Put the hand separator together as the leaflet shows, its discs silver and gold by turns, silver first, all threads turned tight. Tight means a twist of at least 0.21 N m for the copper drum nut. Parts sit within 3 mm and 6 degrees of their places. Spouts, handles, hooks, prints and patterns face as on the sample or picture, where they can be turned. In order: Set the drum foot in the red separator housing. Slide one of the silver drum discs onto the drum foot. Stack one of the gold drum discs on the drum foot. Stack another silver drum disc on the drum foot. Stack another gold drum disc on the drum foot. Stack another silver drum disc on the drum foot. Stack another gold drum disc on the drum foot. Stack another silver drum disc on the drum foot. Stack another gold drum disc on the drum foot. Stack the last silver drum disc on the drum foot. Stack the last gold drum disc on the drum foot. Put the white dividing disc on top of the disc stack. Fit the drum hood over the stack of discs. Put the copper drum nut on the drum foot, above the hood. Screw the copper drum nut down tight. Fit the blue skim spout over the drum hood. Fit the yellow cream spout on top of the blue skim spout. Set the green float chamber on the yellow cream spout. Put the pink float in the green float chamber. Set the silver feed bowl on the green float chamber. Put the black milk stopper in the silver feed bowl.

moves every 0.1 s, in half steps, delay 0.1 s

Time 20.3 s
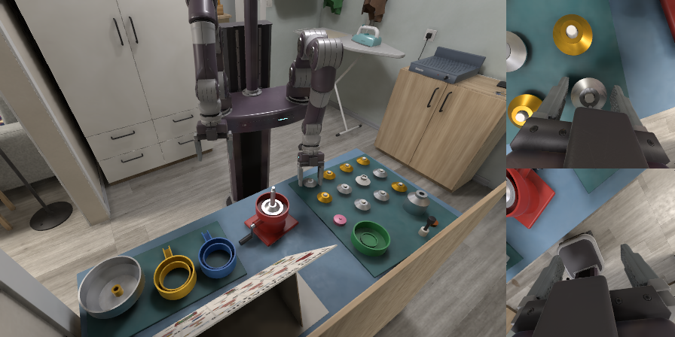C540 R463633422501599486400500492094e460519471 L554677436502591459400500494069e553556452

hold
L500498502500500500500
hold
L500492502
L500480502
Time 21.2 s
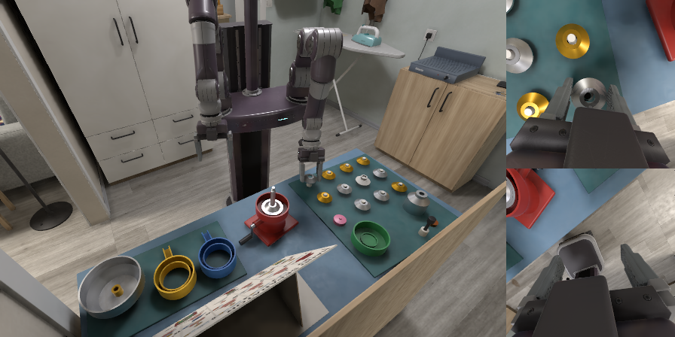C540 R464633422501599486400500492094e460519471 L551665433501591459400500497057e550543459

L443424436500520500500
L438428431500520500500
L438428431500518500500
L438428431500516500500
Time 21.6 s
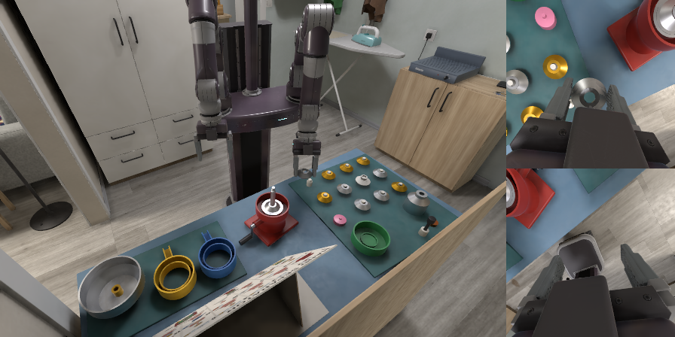C540 R463633422501599486400500492094e460519471 L541652421497591460400501509057e544532467

L437428433500516502500
L437428433500514502500
L434432428500512500500
L431444425498512500500
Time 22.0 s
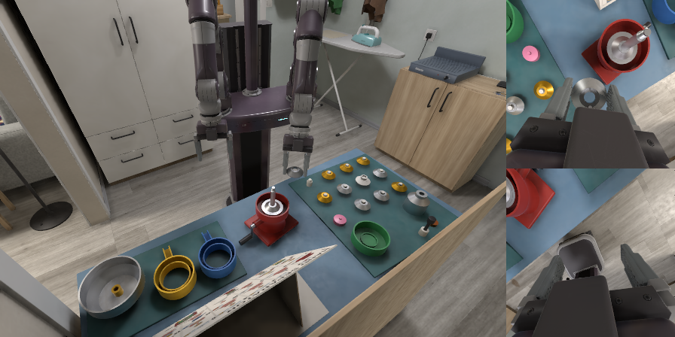C540 R463633422501599486400500492094e460519471 L526636404492592461402500520057e540529470

L431468425498512500500
L434494428500512502500
L448510441500508502500
L466516462498506502500
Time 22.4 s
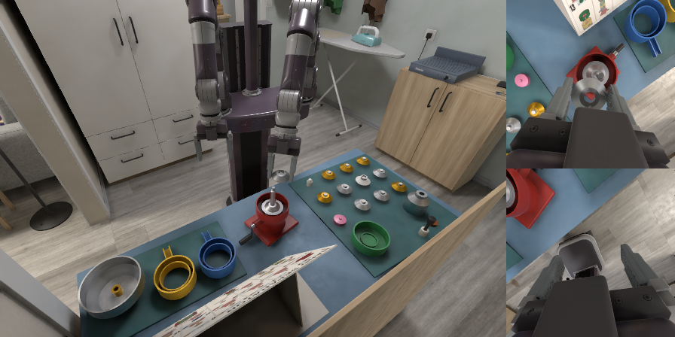C540 R463633422501599486400500492094e460519471 L514633391490592462404500527057e534535462

L484512482
L495506497
hold
hold
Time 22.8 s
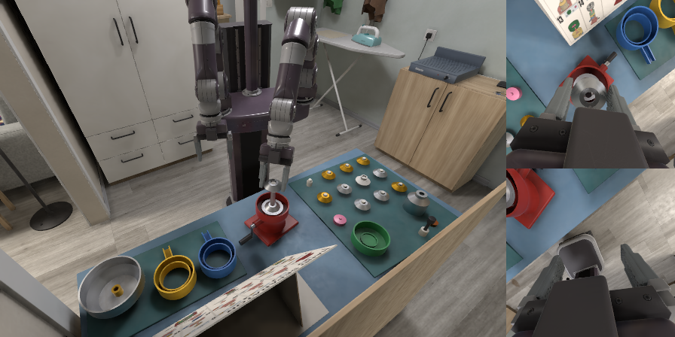C540 R463633422501599486400500492094e460519471 L511635387489591461404500529057e533537460

hold
hold
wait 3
L503510505
L503524505
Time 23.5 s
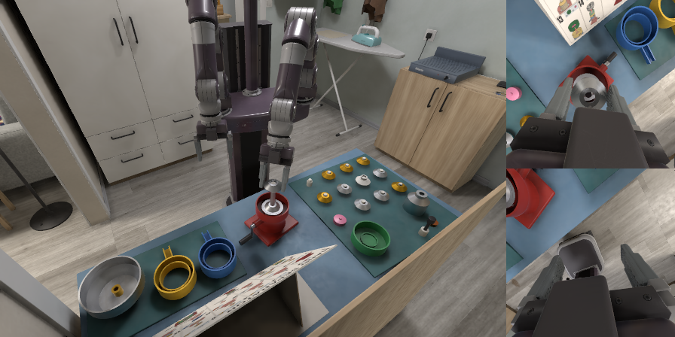C540 R463633422501599486400500492094e460519471 L511636387489591461404500529057e533537460

L502548502
L500566500
L502578502
L502574502
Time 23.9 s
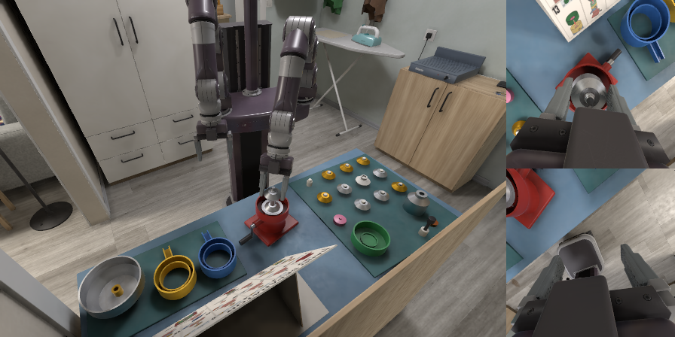C540 R463633422501599486400500492094e460519471 L511651387489592461404500529057e531544454

L502556502
L501536504
L501516504
hold
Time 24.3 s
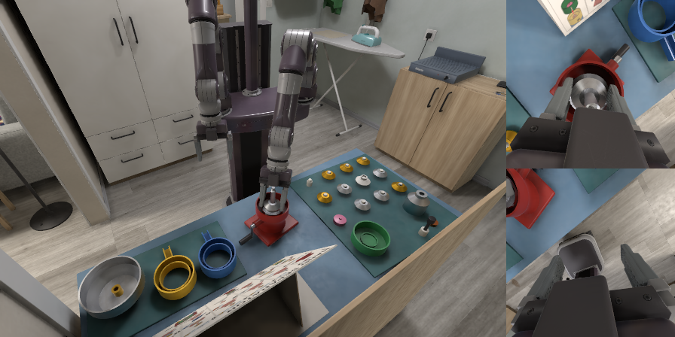C540 R463633422501599486400500492094e460519471 L511658387489591461404500529057e530550451

hold
L502498502500500500513
hold
hold
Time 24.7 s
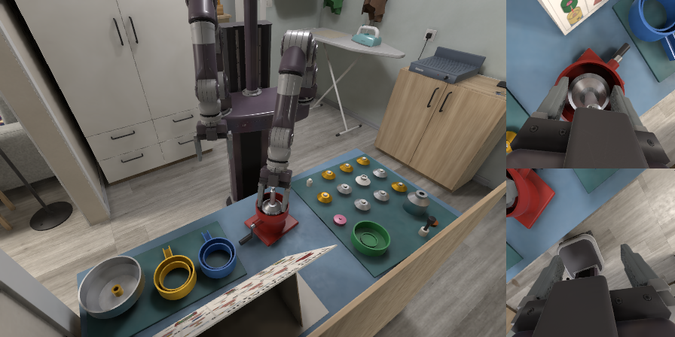C540 R463633422501599486400500492094e460519471 L511658387489591461404500529070e530550451

hold
hold
L503488507
L507474516
L519458535500498500500
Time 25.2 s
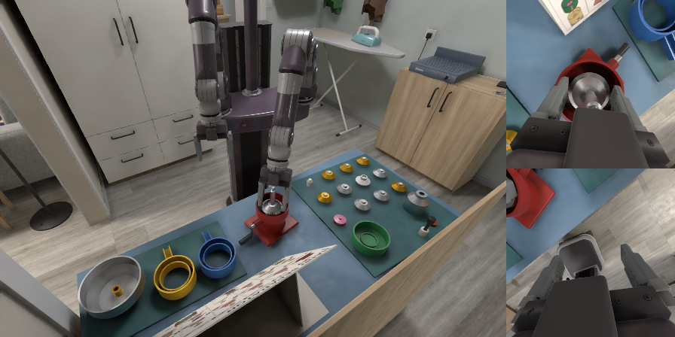C540 R463633422501599486400500492094e460519471 L512656389489591461404500529070e531548452

L531448552500496500500
L553458567500492500500
L571478575500488500500
L581502577502484500500
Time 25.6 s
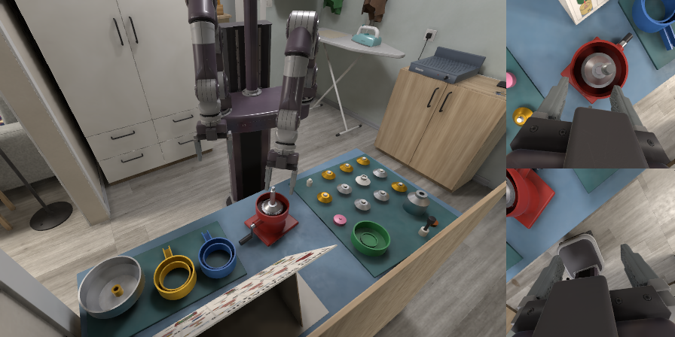C540 R463633422501599486400500492094e460519471 L521648401490591460403500524070e536537461

L586518574502482500500
L590526573500480498500
L592528574500478498500
L592528574500476498500
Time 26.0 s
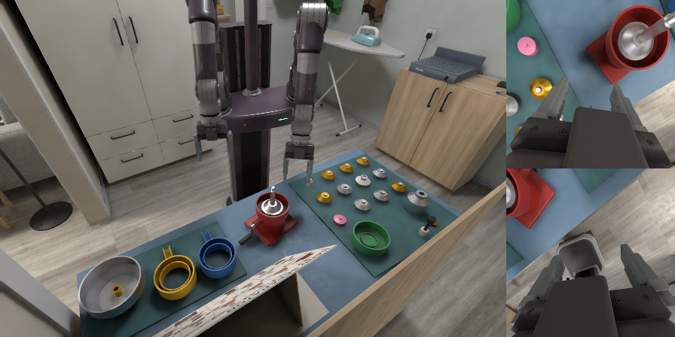C540 R463633422501599486400500492094e460519471 L539652416496591459401500510070e544535465

L590528573500474500500
L590528575500472500500
L590528575500468498500
L590530575500464498500
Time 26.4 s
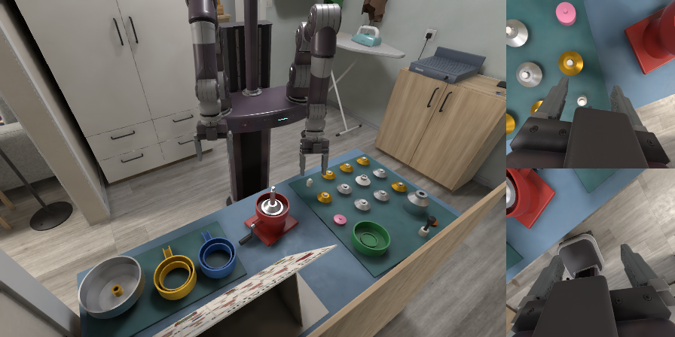C540 R463633422501599486400500492094e460519471 L559659433505591459401500488070e554536466

L590530573500464498500
L585536570502464498500
Re500500502 L576544564502466498500e567544476
L552558544500476498500
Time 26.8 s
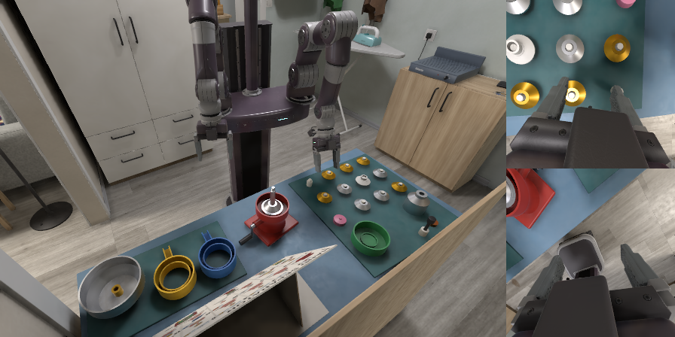C540 R463633422501599486400500492094e460519471 L573665445513591462406499467070e567543464

L526566522500486498500
L508558510
L501538504
L500518502
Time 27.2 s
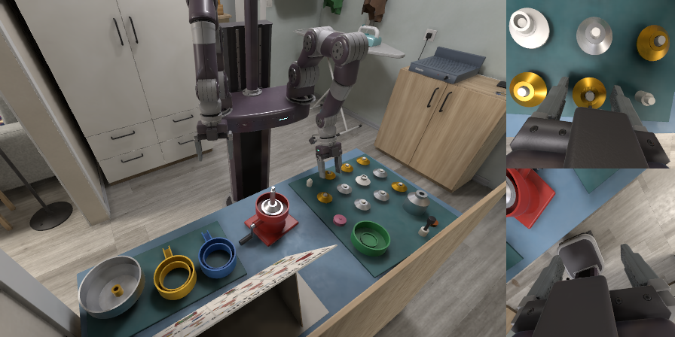C540 R464633422501599486400500492094e460519471 L577676448516591463408500461070e572555458

hold
hold
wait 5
L500500500500500500483
hold
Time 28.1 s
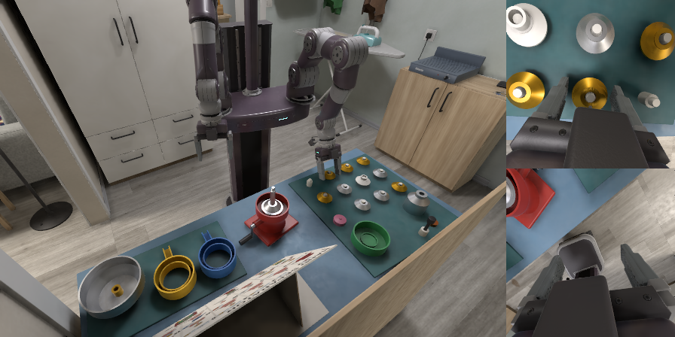C540 R464633422501599486400500492094e460519471 L577677448516591463408500461059e572556457

L500498502
hold
L500492502
L498480502
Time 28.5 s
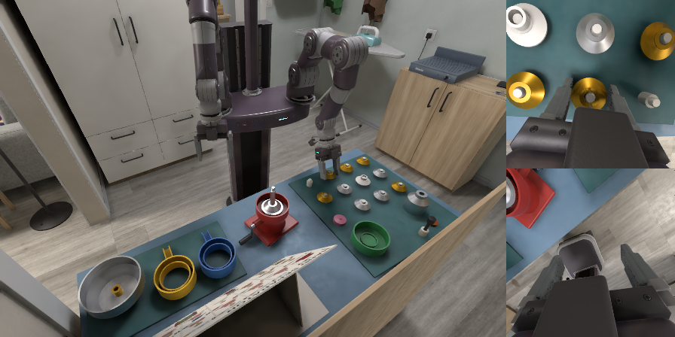C540 R464633422501599486400500492094e460519471 L577676448516591463408500461057e572556457

L495460497498502500500
L488438491500506500500
L469428475500514500500
L445432453500526500500
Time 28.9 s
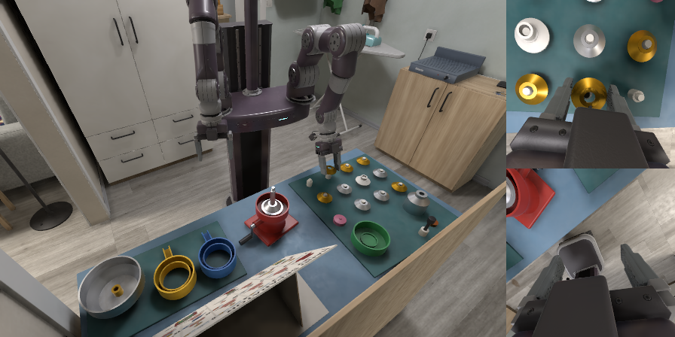C540 R464633422501599486400500492094e460519471 L574666445515591462406501465057e567544463

L428442437500532500500
L423446432500534502500
L423446432500532502500
L423446432500530502500
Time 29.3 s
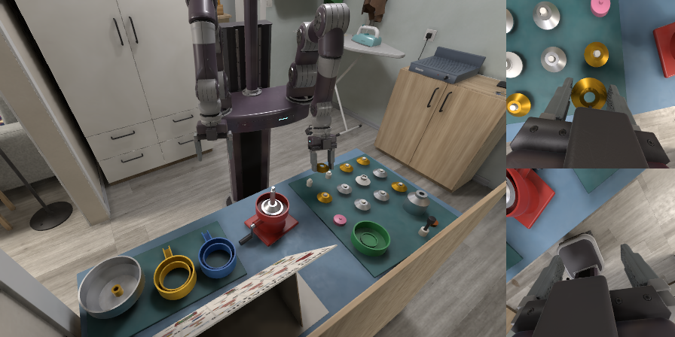C540 R463633422501599486400500492094e460519471 L557653430505591460401501490057e554534468

L423446432500528502500
L423446432500526502500
L430450437500522500500
L441458450500516500500
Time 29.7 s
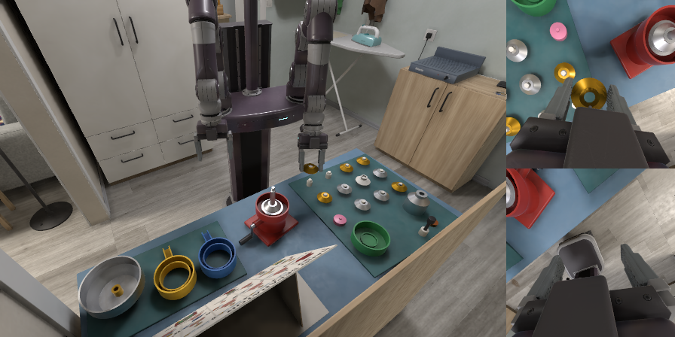C540 R463633422501599486400500492094e460519471 L544644418499591459400500505057e547528471

Re500500502 L450464458500514500500e479486493
L450466458500512502500
L441462450500512500500
L433456444498514500500
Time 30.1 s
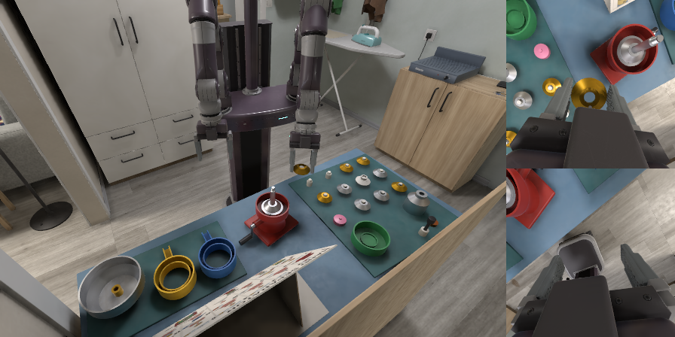C540 R463633422501599486400500492094e460519471 L532636406494592460401500515057e543527470

L426460436498516500500
L421472433500516502500
L425494434500514502500
L433510440498512502500
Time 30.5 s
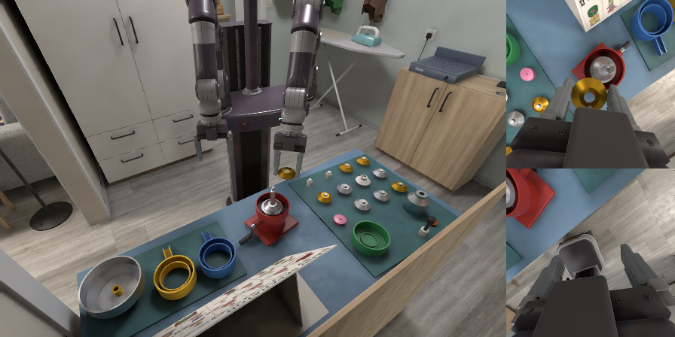C540 R463633422501599486400500492094e460519471 L519632394491592461403500524057e536530465

L452518457498508502500
L469514475498506502500
L486508491
hold
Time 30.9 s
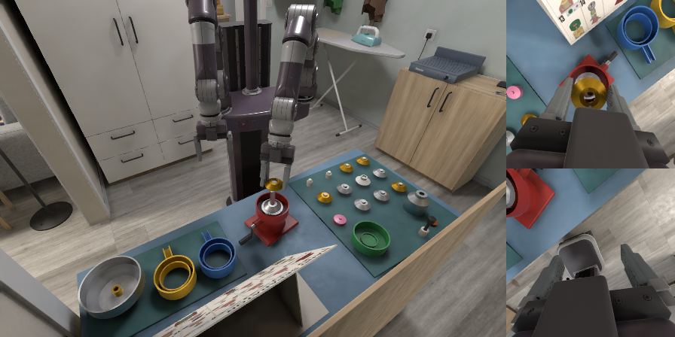C540 R463633422501599486400500492094e460519471 L511635387488591461404500529057e533536460

L502500502500500500500
hold
hold
hold
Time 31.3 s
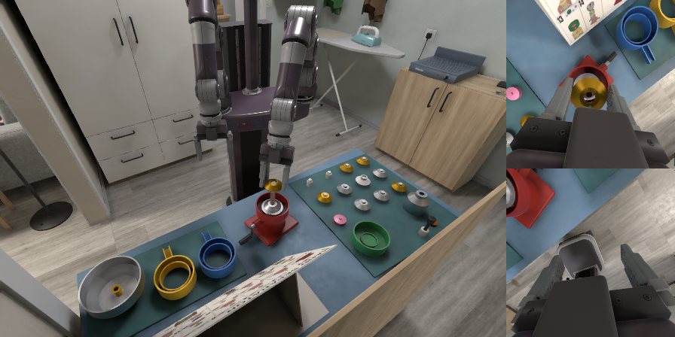C540 R463633422501599486400500492094e460519471 L511635387489591461404500529057e533536459

hold
hold
L503496505
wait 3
L500510502
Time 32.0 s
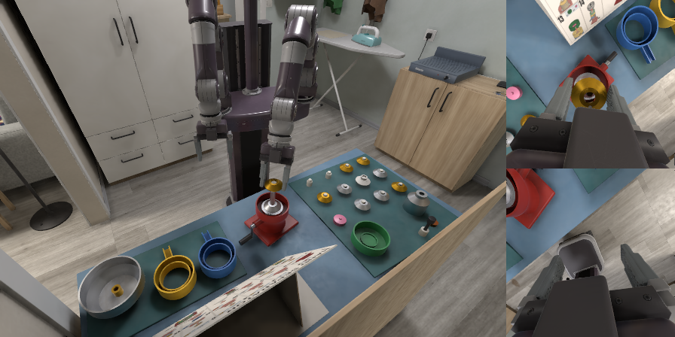C540 R463633422501599486400500492094e460519471 L511635387489591461404500529057e533535460

L498524500
L498546500
L500564502
L502574502
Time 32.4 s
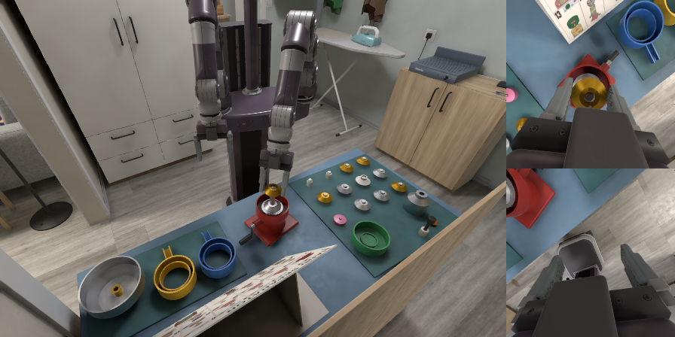C540 R463633422501599486400500492094e460519471 L511644387489591461404500529057e531541456

L502572502
L500554502
L499534504
L501514504
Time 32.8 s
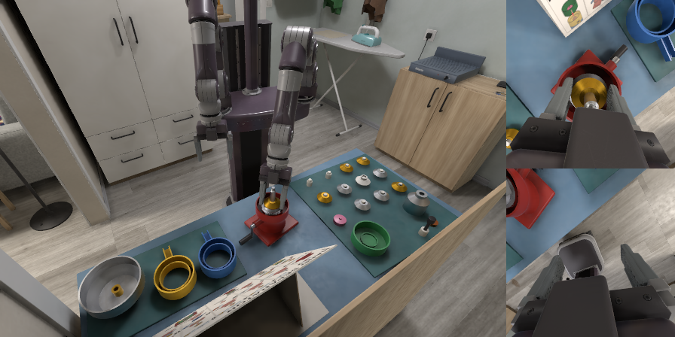C540 R463633422501599486400500492094e460519471 L511656387489591461404500529057e530548451

hold
L502498502
hold
L500498500500500500513
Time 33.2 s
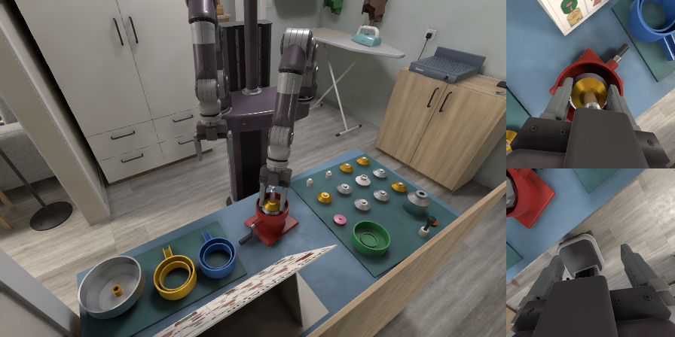C540 R463633422501599486400500492094e460519471 L511657387489591461404500529057e530549451

hold
hold
L502496502
L501496504
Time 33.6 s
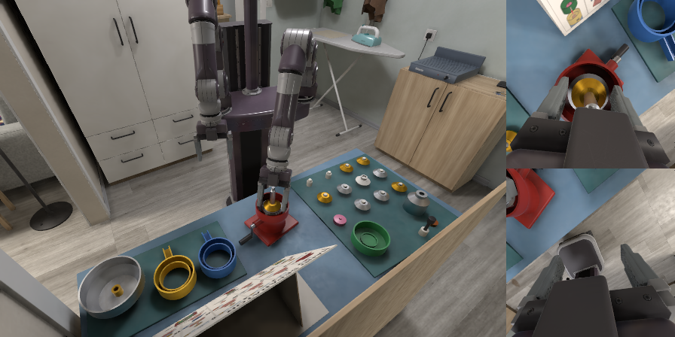C540 R463633422501599486400500492094e460519471 L511657387489591461404500529070e530549451

L504488511
L510480521
L527468537500496500500
L546462551500492500500
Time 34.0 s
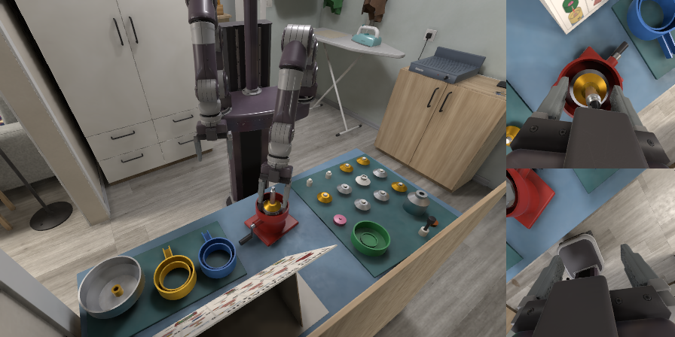C540 R463633422501599486400500492094e460519471 L514652392489591461404500527070e531544454

L571474557500488500500
L593492553500482500500
L604508550502478500500
L608514547502474500500
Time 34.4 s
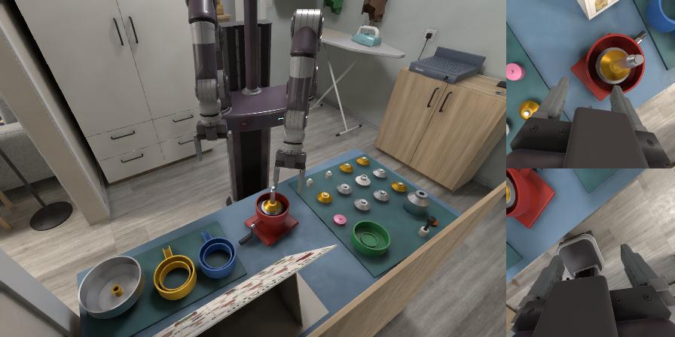C540 R463633422501599486400500492094e460519471 L532651403494591460401499515070e540537459

L610516547500472498500
L612514548500472498500
L612514548500470498500
L610516547500468500500
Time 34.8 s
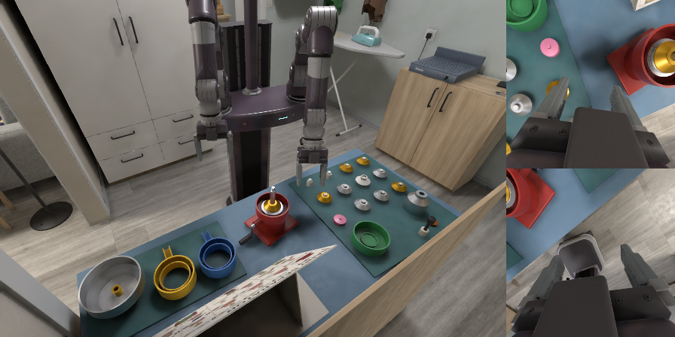C540 R463633422501599486400500492094e460519471 L554654412502591459400500494070e550536461

L610516547500468498500
L610518549500468498500
L608520549500466498500
L604526548500466498500
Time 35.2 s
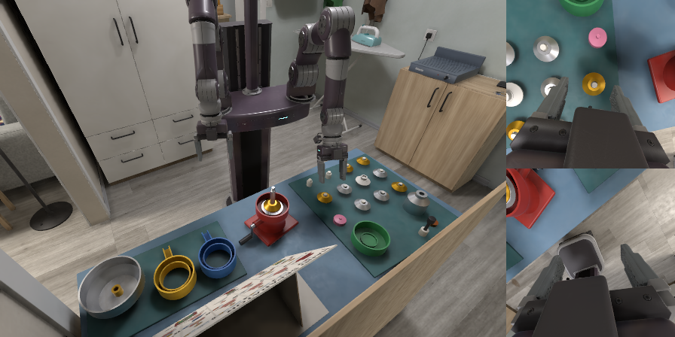C540 R464633422501599486400500492094e460519471 L573657420510591460403500475070e562538462

L585542539500470498500
L565560531500478498500e553550473
L539570517500486498500e541562464
L519570508e529564463
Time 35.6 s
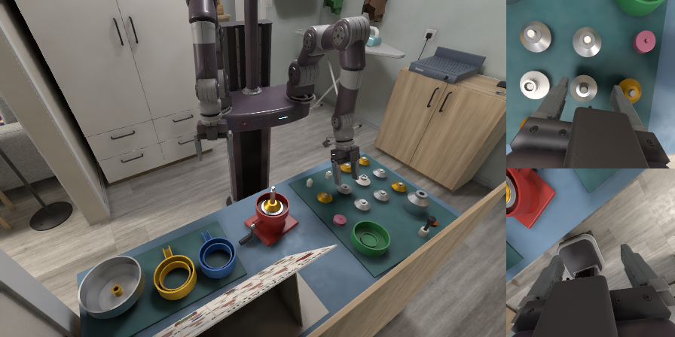C540 R464633422501599486400500492094e460518471 L587668426516591462408500460070e573547458

L505556505
L501536504
L500518502
L500506502
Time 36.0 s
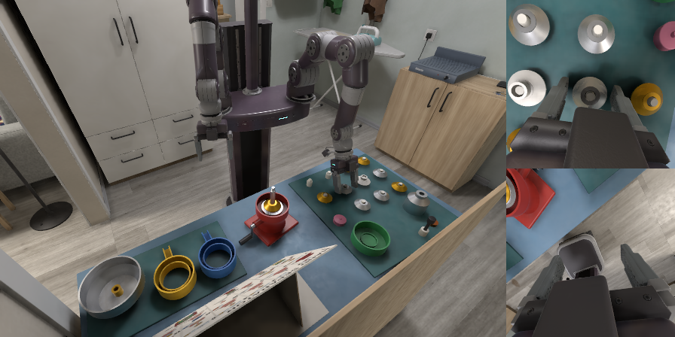C540 R464633422501599486400500492094e460519471 L587677427517591463409500459070e575555454

hold
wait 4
L498498500
hold
hold
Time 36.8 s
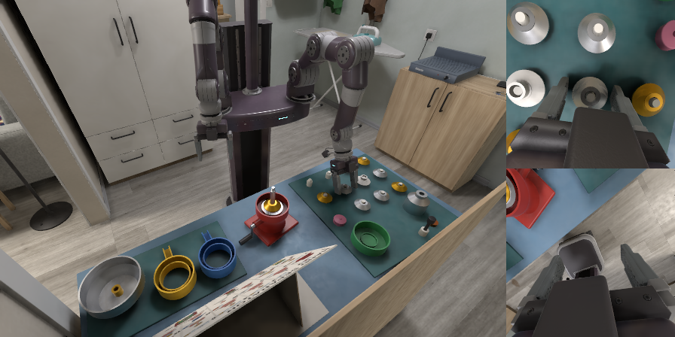C540 R464633422501599486400500492094e460519471 L587677427517591463409501459070e575555454

hold
L500498502500500500483
hold
hold
hold
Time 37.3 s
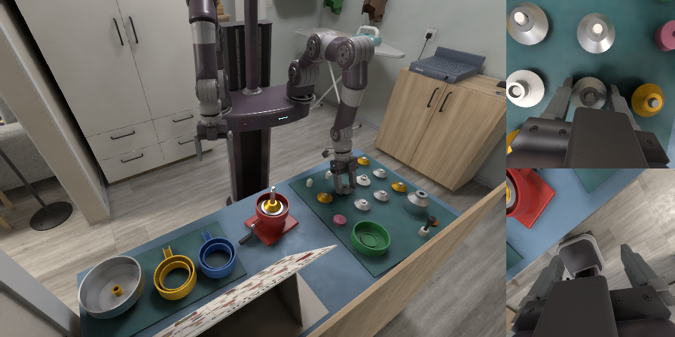C540 R464633422501599486400500492094e460519471 L587677427517591463409501459057e575555454

L500492502
L500482502
L496462501
L488438497500504500500
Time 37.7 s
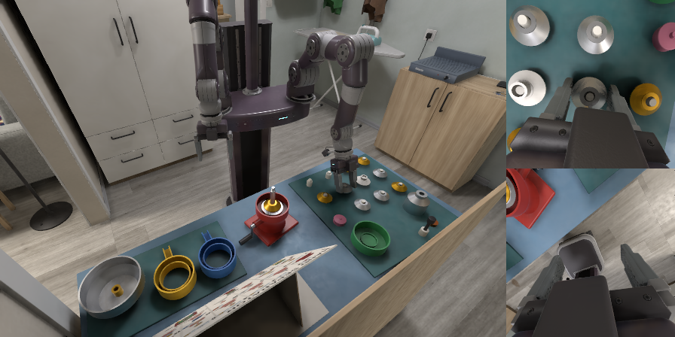C540 R464633422501599486400500492094e460519471 L587672427517591463409501459057e574552455

L467428484500512500500
L439432470500520500500
L419440459500526502500
L410444455500530502500
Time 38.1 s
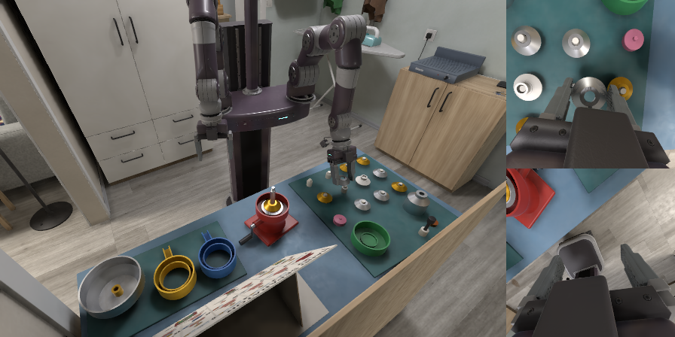C540 R464633422501599486400500492094e460519471 L577660421513591461404501471057e564540460

L410446455502530502500
L410446455500528500500
L410446455500526500500
L407446457500526502500
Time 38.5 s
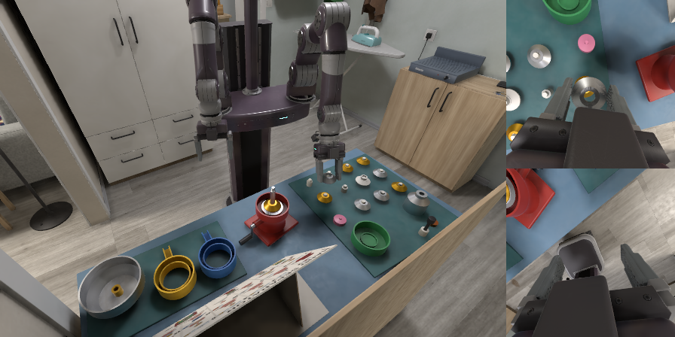C540 R463633422501599486400500492094e460519471 L557648411504591460400501492057e553533464

L410444455500526502500
L413448458500524502500
L415450461500520500500
L411450460500520500500
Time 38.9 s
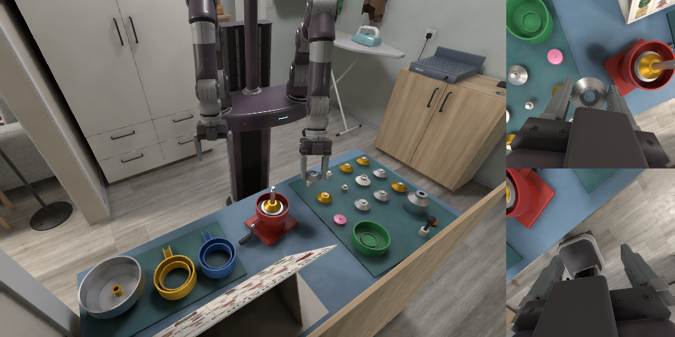C540 R463633422501599486400500492094e460519471 L542639403498591460400500506057e546529466

L407450457500520500500
L403464456500522502500
L404480454500522502500
L413500458500518502500
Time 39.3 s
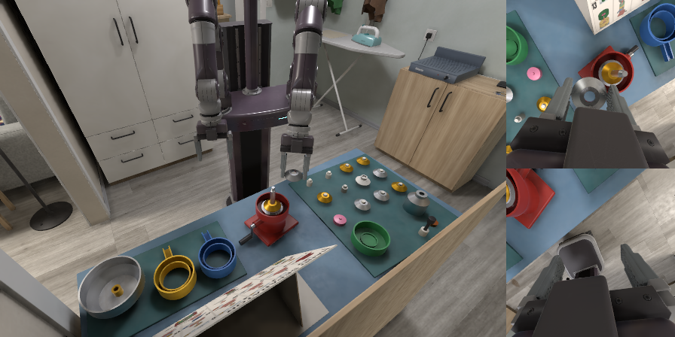C540 R463633422501599486400500492094e460519471 L523632393492592461402500521057e538530465

L426512463498514502500
L448518476498510502500
L470514487
L488506497
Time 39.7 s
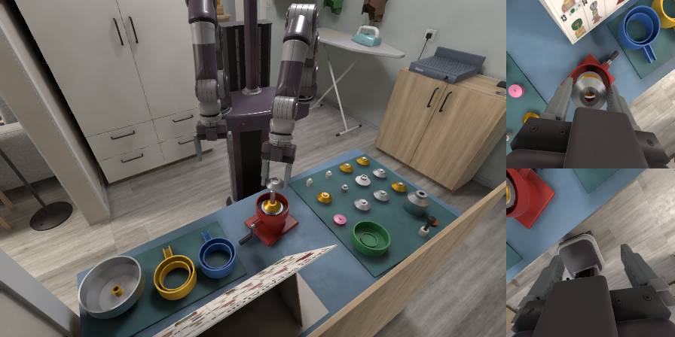C540 R463633422501599486400500492094e460519471 L511635387489591461404500528057e533536460

L498500502500502500500
hold
hold
L502508502
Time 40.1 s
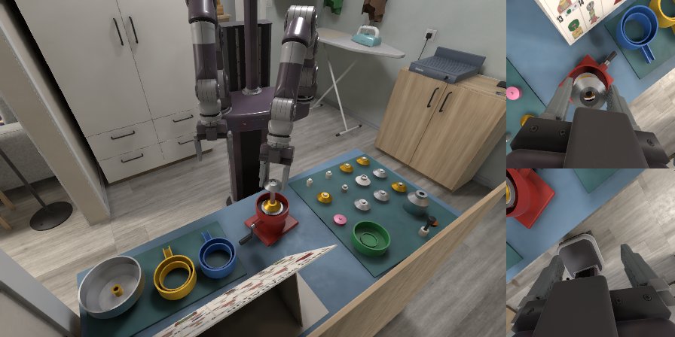C540 R463633422501599486400500492094e460519471 L511635387489591461404500529057e533536460

L502522502
L502544502
L502562502
L502572502
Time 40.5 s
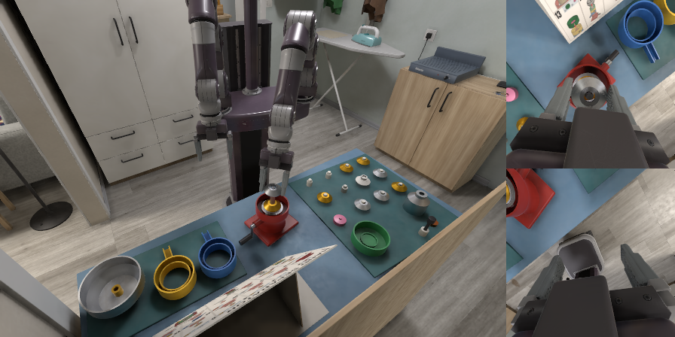C540 R463633422501599486400500492094e460519471 L511644387489592461404500529057e532541456

L502568502
L502552502
L502532502
hold
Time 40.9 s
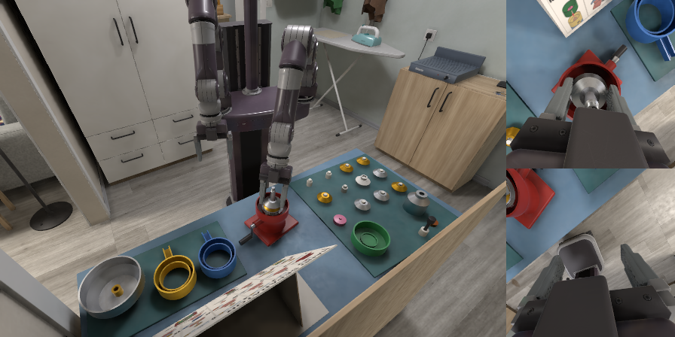C540 R463633422501599486400500492094e460519471 L511655387489591461404500529057e530548452

hold
L500498502
hold
L502498502500500500513
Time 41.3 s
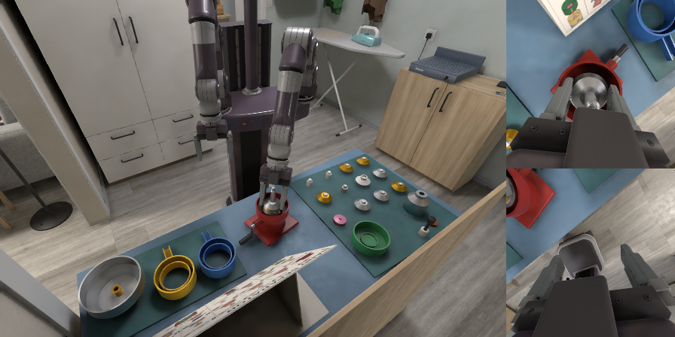C540 R463633422501599486400500492094e460519471 L511656387489591461404500529057e530548451

L502498502
hold
hold
L501496504
L504488511
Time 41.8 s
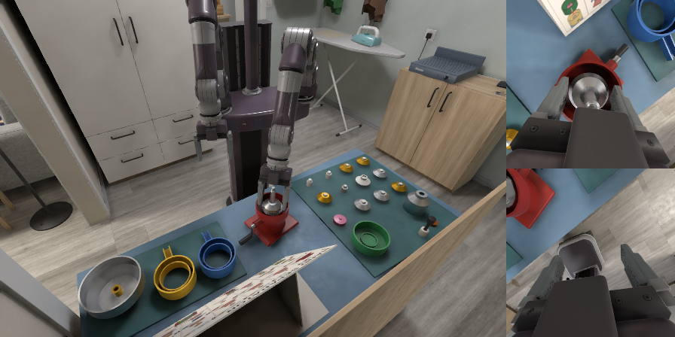C540 R463633422501599486400500492094e460519471 L511655387489591461404500529070e530548451

L510480521
L524468540500496500500
L540464558500494500500
L562476569500490502500
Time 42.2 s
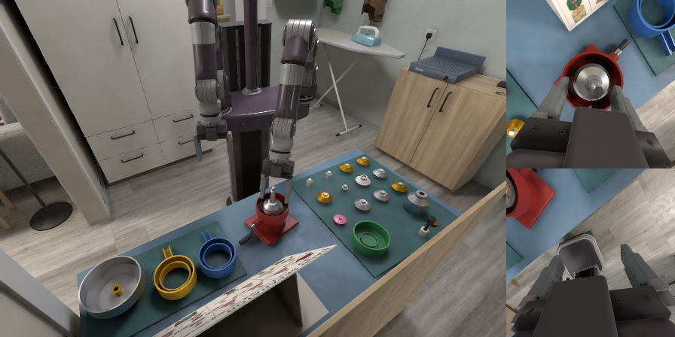C540 R463633422501599486400500492094e460519471 L517649397490591460403500526070e533541457

L582496574500486500500
L590510573500482500500
L593516570500480498500
Re500500502 L595518570500476498500e541488507
